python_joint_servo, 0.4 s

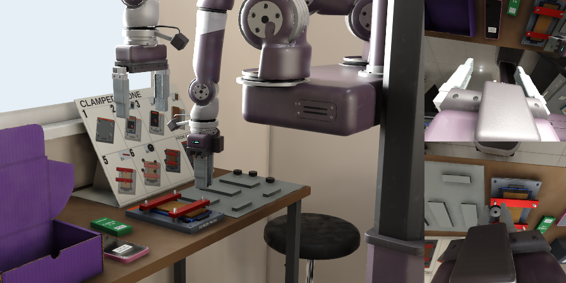R joints -32 73 -14 114 2 6 -168, 375 11 84, 0 0 -100, -30 95 0, 25. L joints 18 -1 32 122 0 26 -18, 310 270 303, 0 0 -100, 0 -100 0, 94. Torso joints 857. Base. Camera -544 1087 497, 62 -75 -22, -77 -64 0
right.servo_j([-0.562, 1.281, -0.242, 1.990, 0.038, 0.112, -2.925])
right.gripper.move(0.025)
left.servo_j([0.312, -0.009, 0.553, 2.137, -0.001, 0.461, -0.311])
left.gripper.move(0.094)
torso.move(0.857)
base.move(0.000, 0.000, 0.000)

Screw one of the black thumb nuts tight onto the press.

right.servo_j([-0.563, 1.338, -0.227, 1.942, 0.047, 0.089, -2.933])
right.gripper.move(0.015)
